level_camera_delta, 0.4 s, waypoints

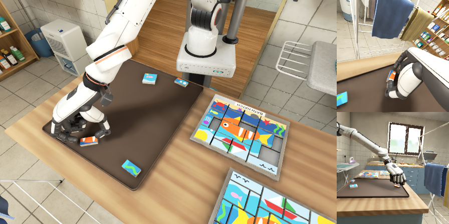R -255 498 290, 4 98 -17, -98 1 -20, 31, tips 23 30 157, 23 103 159, 9 62 106, -14 57 94, -30 56 85. Base. Camera 526, 0 78 63, 100 0 0

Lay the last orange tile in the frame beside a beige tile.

R499518499500502502501t500500500m500500500r500500500l499500500 B500500500
